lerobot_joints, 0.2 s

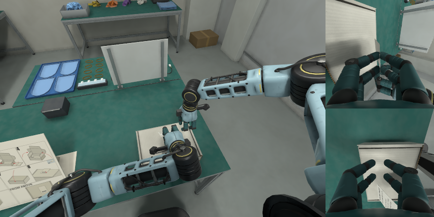R joints 97 38 -125 96 93 -59 -128, 476 -187 170, 0 0 -100, -100 -6 0, 17, tips 19 -16 131, 19 17 131, -19 16 131, -19 -17 131. L joints 35 -1 -83 101 -16 -102 -99, 414 -91 221, 77 4 -64, 64 3 77, 0, tips 18 5 127, 19 -6 127, -19 -4 127, -19 6 128. Torso joints 795. Base. Head -10 50. Camera 130 -15 740, 63 -11 -77, -17 -98 0
{"right_j1.pos": 97.4, "right_j2.pos": 37.6, "right_j3.pos": -125.1, "right_j4.pos": 95.7, "right_j5.pos": 93.4, "right_j6.pos": -59.0, "right_j7.pos": -127.8, "right_grip.pos": 15, "right_thumb_x.pos": 18.8, "right_thumb_y.pos": -16.4, "right_thumb_z.pos": 130.9, "right_index_x.pos": 18.6, "right_index_y.pos": 16.6, "right_index_z.pos": 131.2, "right_middle_x.pos": -18.6, "right_middle_y.pos": 16.5, "right_middle_z.pos": 131.3, "right_ring_x.pos": -18.6, "right_ring_y.pos": -16.9, "right_ring_z.pos": 131.4, "left_j1.pos": 35.1, "left_j2.pos": -1.4, "left_j3.pos": -82.5, "left_j4.pos": 100.6, "left_j5.pos": -15.8, "left_j6.pos": -102.0, "left_j7.pos": -98.7, "left_grip.pos": 0, "left_thumb_x.pos": 18.4, "left_thumb_y.pos": 4.6, "left_thumb_z.pos": 127.4, "left_index_x.pos": 18.6, "left_index_y.pos": -5.5, "left_index_z.pos": 126.6, "left_middle_x.pos": -18.6, "left_middle_y.pos": -4.0, "left_middle_z.pos": 127.2, "left_ring_x.pos": -18.6, "left_ring_y.pos": 6.2, "left_ring_z.pos": 127.6, "t1.pos": 794.7, "forward.pos": 0.0, "left.pos": 0.0, "turn_left.pos": 0.0, "pan.pos": -10.0, "tilt.pos": 50.1}

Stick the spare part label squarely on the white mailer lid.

{"right_j1.pos": 97.4, "right_j2.pos": 37.6, "right_j3.pos": -125.1, "right_j4.pos": 95.7, "right_j5.pos": 93.3, "right_j6.pos": -59.0, "right_j7.pos": -127.8, "right_grip.pos": 15, "right_thumb_x.pos": 18.8, "right_thumb_y.pos": -17.0, "right_thumb_z.pos": 131.6, "right_index_x.pos": 18.6, "right_index_y.pos": 17.0, "right_index_z.pos": 131.3, "right_middle_x.pos": -18.6, "right_middle_y.pos": 16.8, "right_middle_z.pos": 131.3, "right_ring_x.pos": -18.6, "right_ring_y.pos": -17.2, "right_ring_z.pos": 131.4, "left_j1.pos": 34.3, "left_j2.pos": -0.9, "left_j3.pos": -87.2, "left_j4.pos": 97.3, "left_j5.pos": -21.8, "left_j6.pos": -99.2, "left_j7.pos": -93.9, "left_grip.pos": 0, "left_thumb_x.pos": 18.4, "left_thumb_y.pos": -13.4, "left_thumb_z.pos": 118.4, "left_index_x.pos": 18.6, "left_index_y.pos": 21.5, "left_index_z.pos": 108.6, "left_middle_x.pos": -18.6, "left_middle_y.pos": 22.0, "left_middle_z.pos": 110.2, "left_ring_x.pos": -18.6, "left_ring_y.pos": -19.8, "left_ring_z.pos": 111.6, "t1.pos": 794.7, "forward.pos": 0.1, "left.pos": 0.0, "turn_left.pos": 0.0, "pan.pos": -10.0, "tilt.pos": 50.1}
